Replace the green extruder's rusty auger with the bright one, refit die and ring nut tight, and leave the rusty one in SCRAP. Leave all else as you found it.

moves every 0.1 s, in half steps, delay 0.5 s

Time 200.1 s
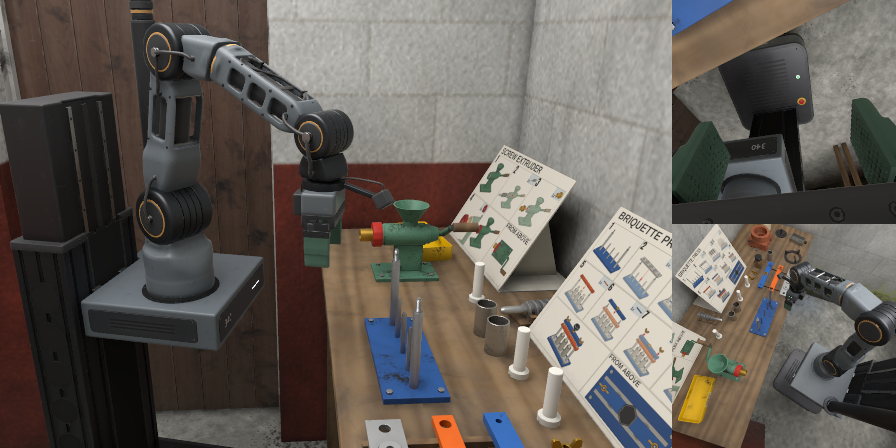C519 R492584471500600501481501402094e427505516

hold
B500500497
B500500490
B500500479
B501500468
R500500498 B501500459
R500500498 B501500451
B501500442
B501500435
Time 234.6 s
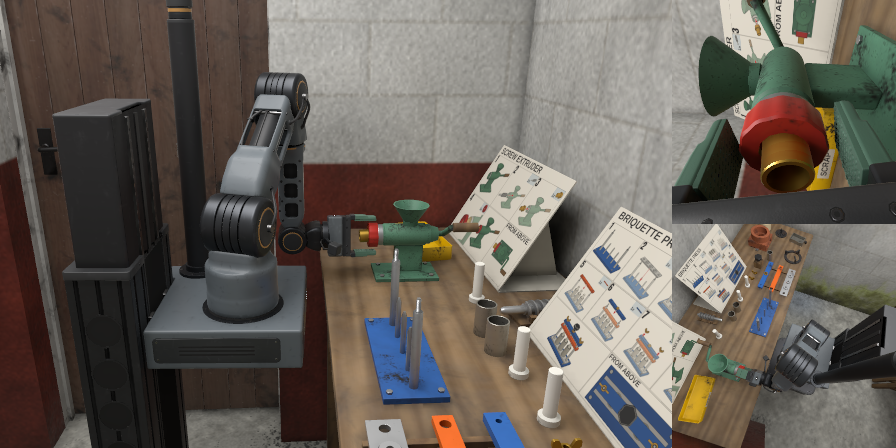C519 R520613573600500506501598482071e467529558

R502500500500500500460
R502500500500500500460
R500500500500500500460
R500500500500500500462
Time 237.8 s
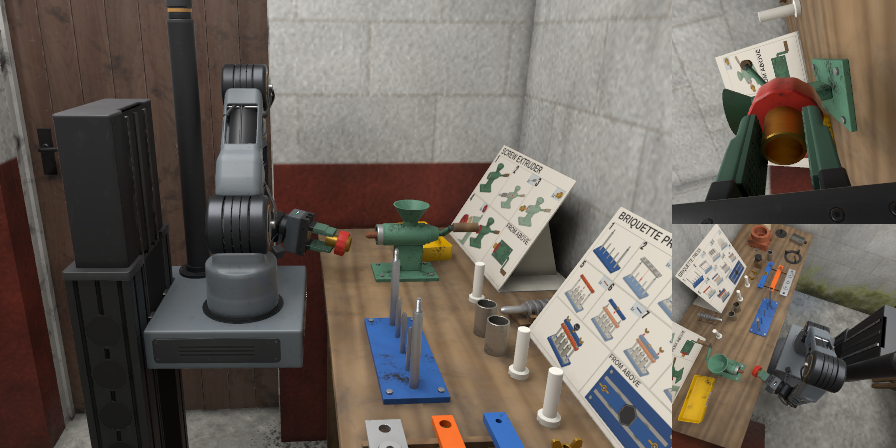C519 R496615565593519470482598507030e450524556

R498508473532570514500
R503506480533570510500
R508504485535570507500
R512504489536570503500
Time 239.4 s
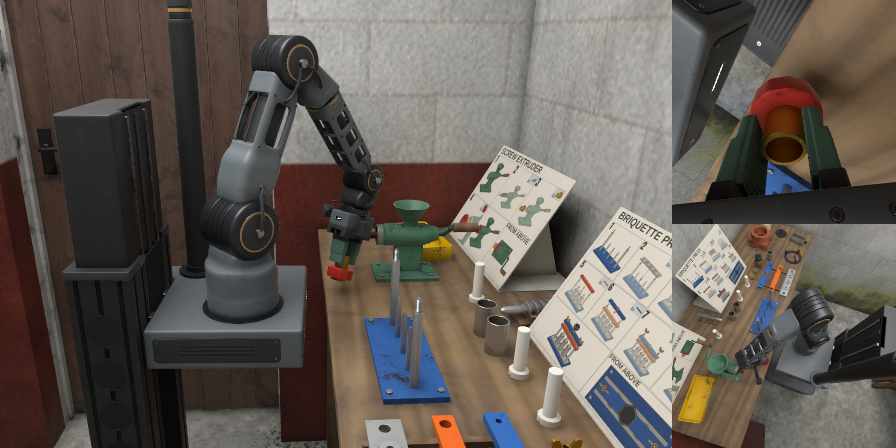C519 R501621549477595478571532563030e473509523

R508522497501520490500
R504520499
R500512500500502498500
hold
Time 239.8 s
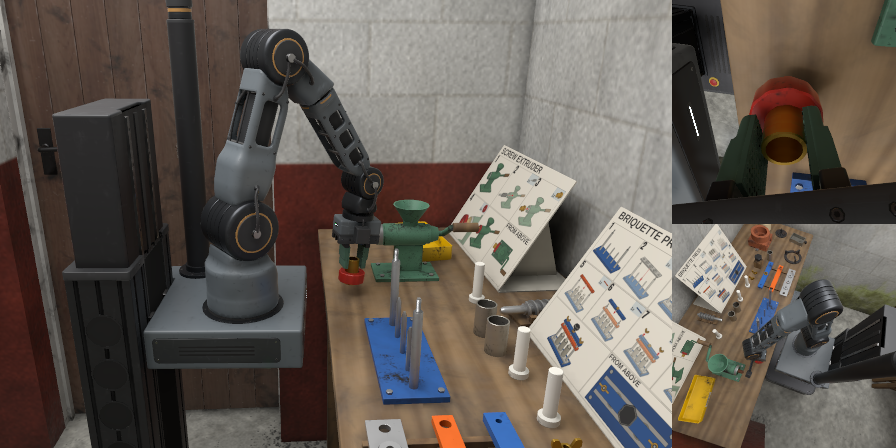C519 R507623548492600498597508523030e469507517

R500500500500500500500
hold
hold
R500504500
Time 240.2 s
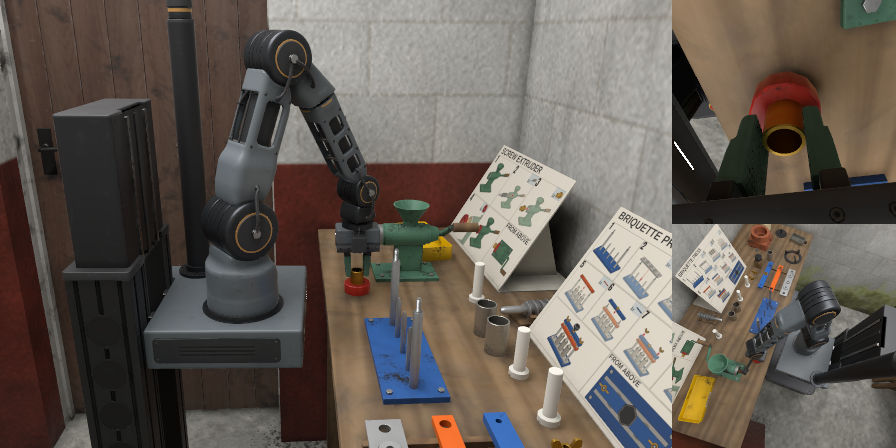C519 R509628547500600500600500506030e471508518

R500508500
R500512500
R500512500
R500500498
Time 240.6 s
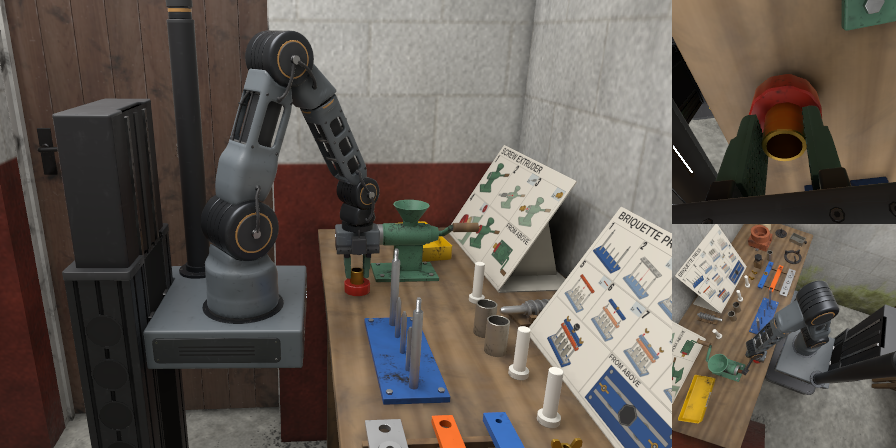C519 R509628547500600500600500506030e471508518

hold
hold
R500500500
hold
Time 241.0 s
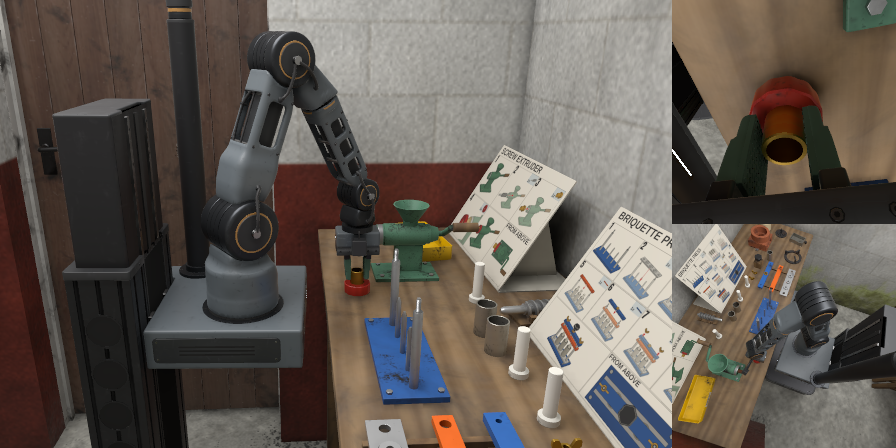C519 R509629547500600500600500506030e472508519

hold
R500500500500500500514
hold
hold
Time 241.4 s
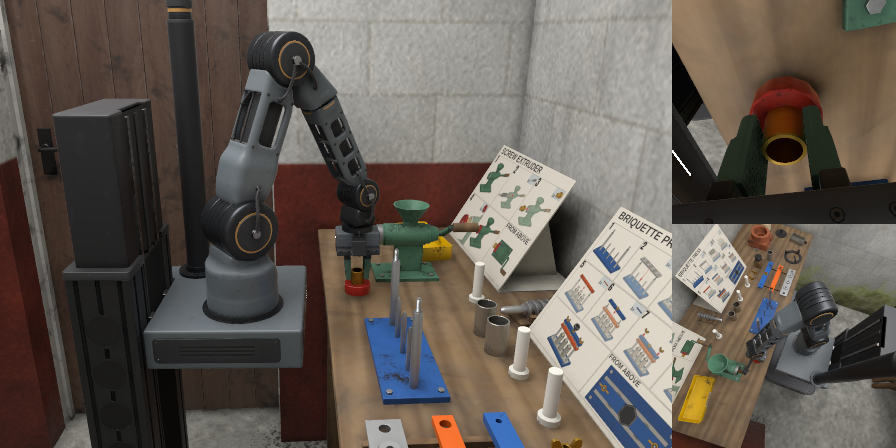C519 R509629547500600500600500506030e472508519

hold
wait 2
R500494500
R500486500
R500474500500504500500
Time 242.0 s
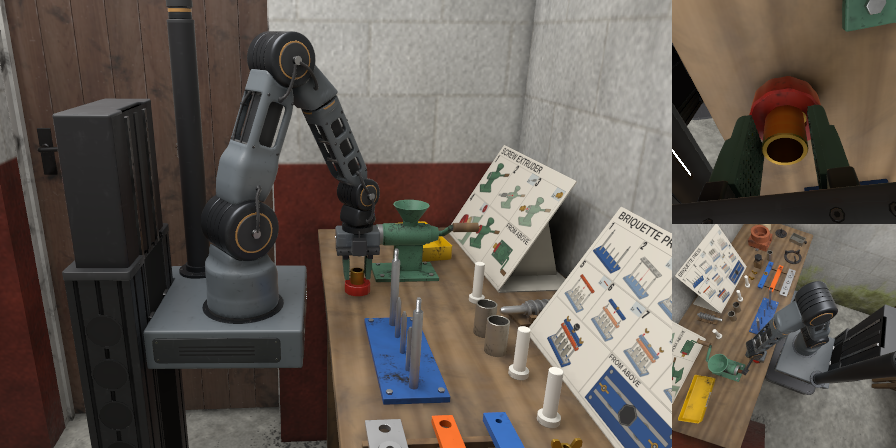C519 R509629547500600500600500506041e472508519

R501460504500510500500
R502454512500520500488
R503454521500536500500
R504460527500550500500
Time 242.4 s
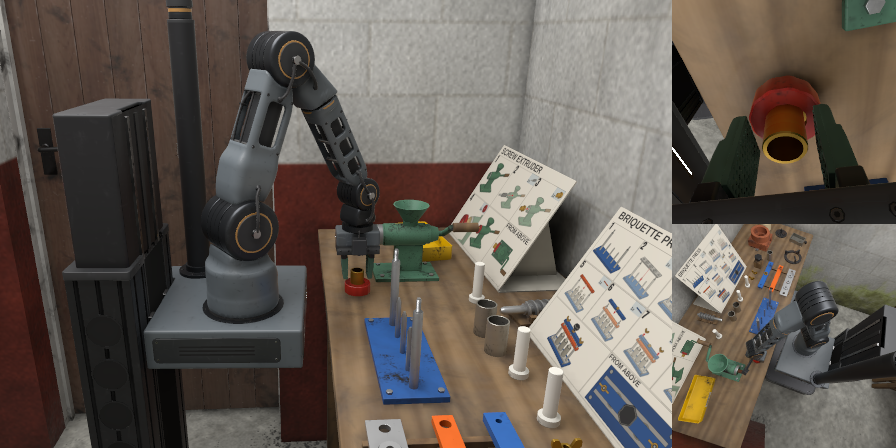C519 R509628547500600500600500506044e471508519

R504468533500562500500
R503474539500570500500
R505478541500572500500
R507476539502572500500
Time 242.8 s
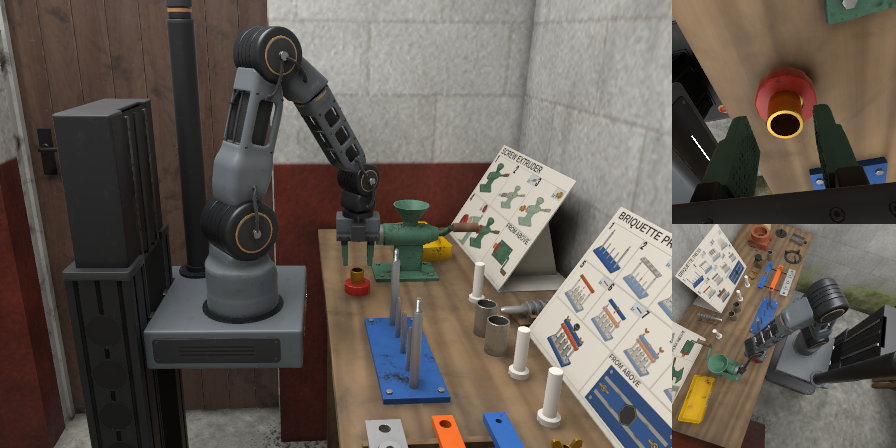C519 R509620549500600500600500495044e466506515

R507476539502572500500
R505476539502574500500
R505476539500574500500
R505478537500568500500
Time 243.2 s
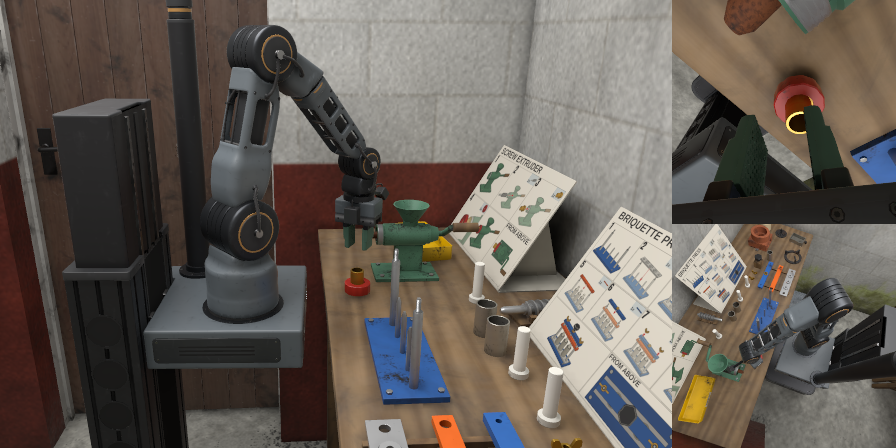C519 R510613557501600499587499450032e464506514

R504480533500560500500
R503484525502548500500
R502490516502532500500
R501494510500518500500
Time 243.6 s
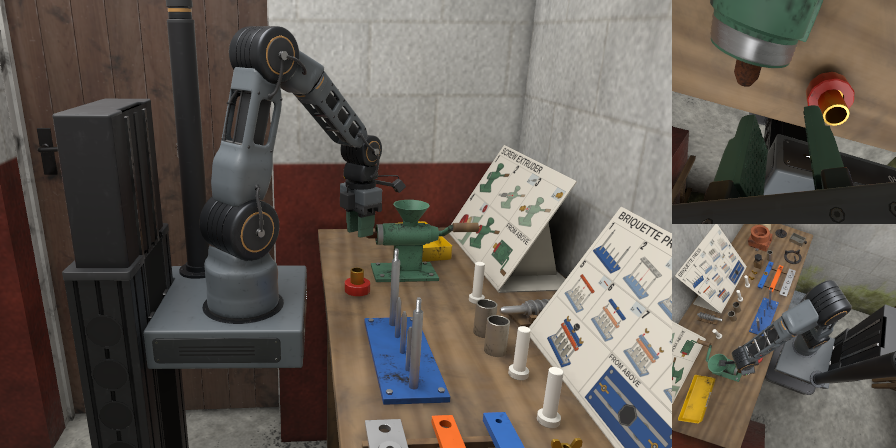C519 R511608565500600500549499413032e464506516

hold
hold
hold
R508512501
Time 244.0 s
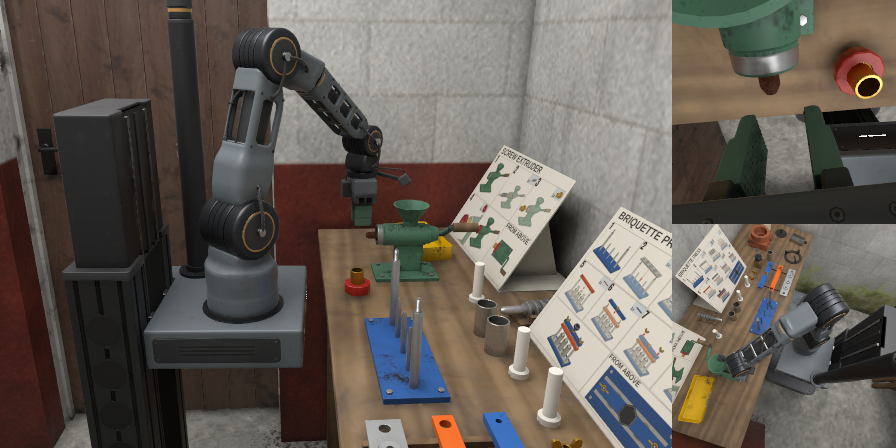C519 R512604571500600500511500401032e465507519

R516526502
R518542502
R516548504
R510544501
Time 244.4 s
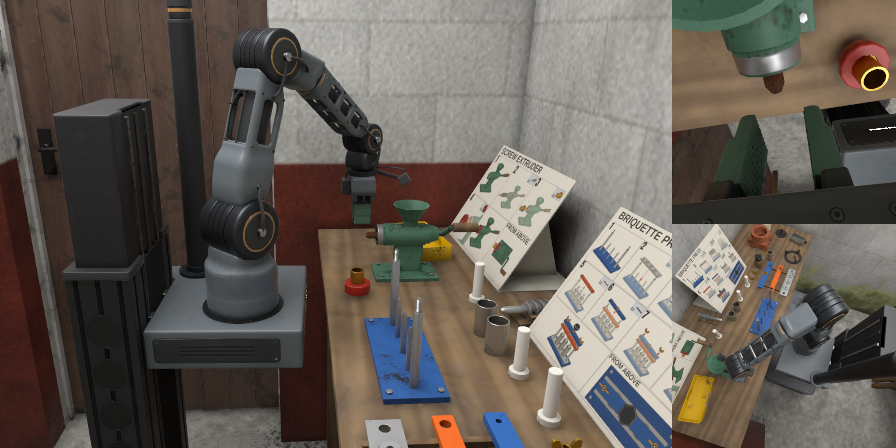C519 R512604572500600499506499400032e466507519

R504532501
R500516500
hold
hold
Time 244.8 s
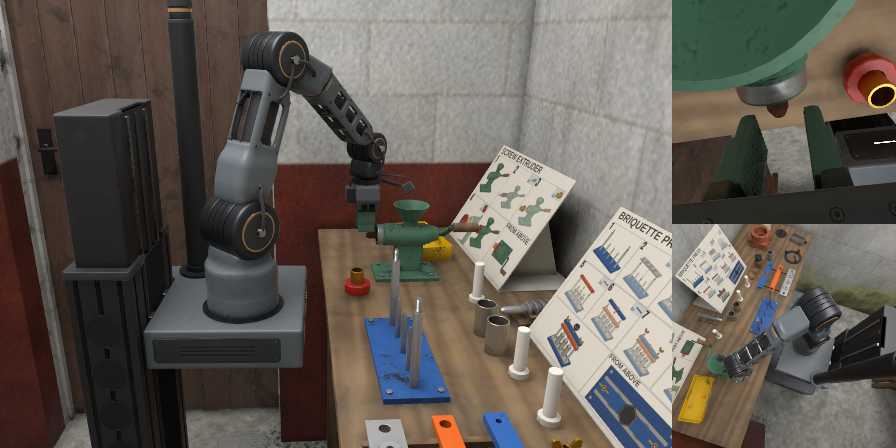C519 R515610572500600499506499400032e469508522

R500500498500500500468
hold
R500500500
hold
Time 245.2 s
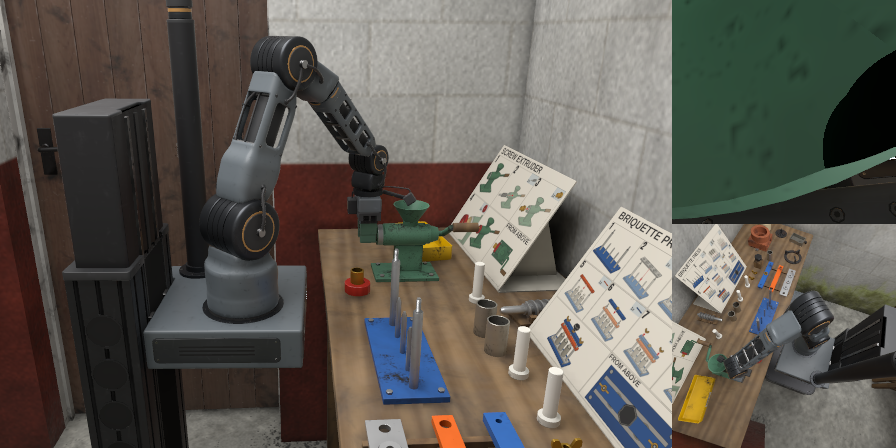C519 R516616573500600499506499400032e472510526

hold
R500500498
hold
hold
R482500498
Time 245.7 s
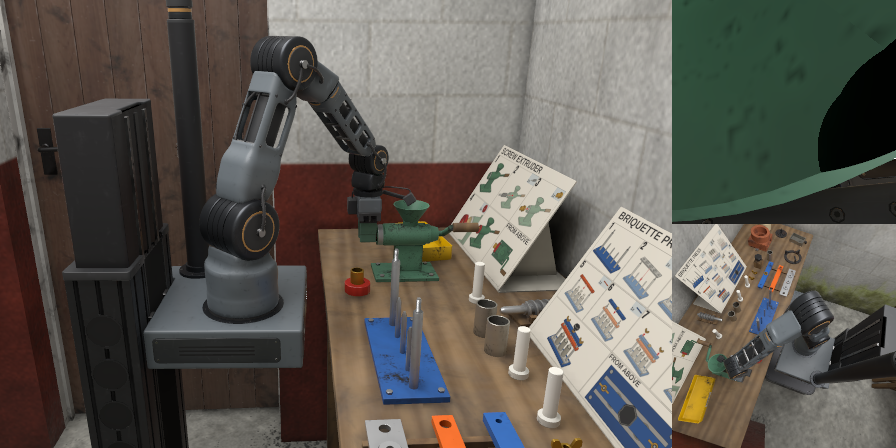C519 R516616573500600499506499400018e473510526

R460500497
R440500494
R434500495
R438500496
R450500497502500502531
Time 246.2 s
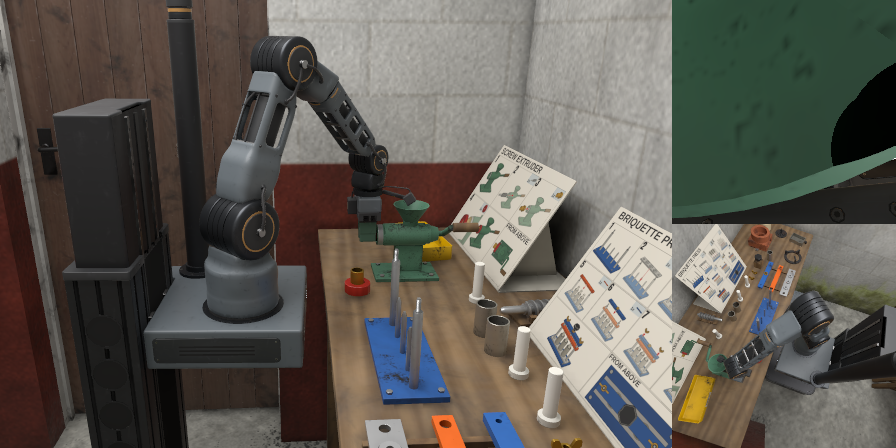C519 R516616573500600499506499400017e472510526

R472500498
hold
hold
hold
